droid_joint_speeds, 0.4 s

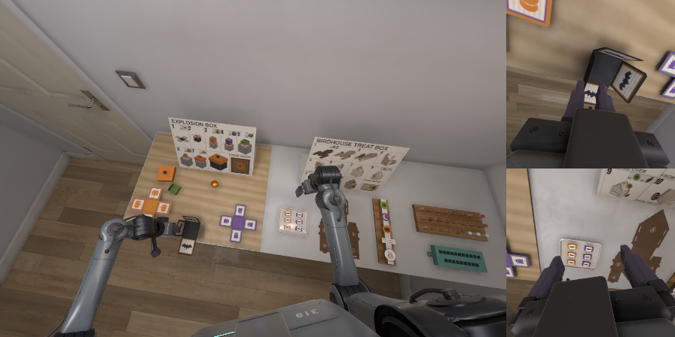R joints -12 -1 7 111 2 -99 -10, 359 -293 202, 0 0 -100, 0 -100 0, 94. L joints -3 38 -14 90 -72 -44 74, 330 332 116, 0 -13 -99, -21 -97 13, 22. Torso joints 763. Base. Camera 215 -11 990, 36 -7 -93, -20 -98 0

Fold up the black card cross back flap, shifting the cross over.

[0.00, 0.00, 0.00, 0.00, 0.00, 0.00, 0.00, 0.00, -0.90, -0.15, 0.59, 0.46, 0.67, 0.21, 0.66, 0.77, 0.000, 0.000, 0.000, 0.000]
